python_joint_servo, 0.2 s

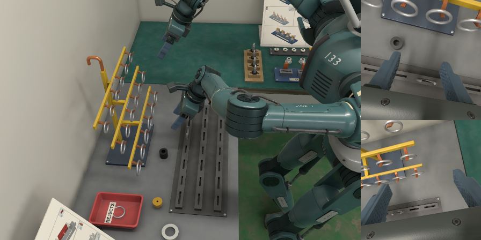R joints 116 42 -109 97 -97 70 -120, 579 -209 298, 50 -2 -87, -7 -100 -1, 94. L joints 98 8 -113 91 -114 63 -91, 535 -21 136, 50 -4 -87, -7 -100 0, 60. Torso joints 413. Base. Camera 459 794 969, 5 -70 -72, -100 -4 -4
right.servo_j([2.026, 0.738, -1.910, 1.688, -1.685, 1.215, -2.089])
right.gripper.move(0.094)
left.servo_j([1.718, 0.147, -1.980, 1.580, -1.988, 1.105, -1.591])
left.gripper.move(0.060)
torso.move(0.413)
base.move(0.000, 0.000, 0.000)

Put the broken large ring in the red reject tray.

right.servo_j([2.059, 0.837, -1.916, 1.834, -1.712, 1.245, -2.051])
right.gripper.move(0.110)
left.servo_j([1.668, 0.095, -2.012, 1.640, -2.074, 1.128, -1.448])
